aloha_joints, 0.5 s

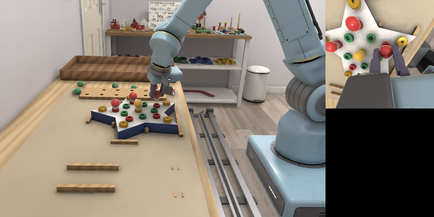R joints -7 25 -28 122 -11 24 42, 490 -166 857, 17 -29 -94, -87 -49 -1, 25. Torso joints 409. Base. Camera 497 737 1181, -4 -92 -38, -100 3 3
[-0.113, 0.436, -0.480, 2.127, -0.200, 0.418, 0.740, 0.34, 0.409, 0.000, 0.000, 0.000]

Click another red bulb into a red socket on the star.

[-0.099, 0.469, -0.467, 2.139, -0.176, 0.366, 0.751, 0.00, 0.409, 0.000, 0.000, 0.000]
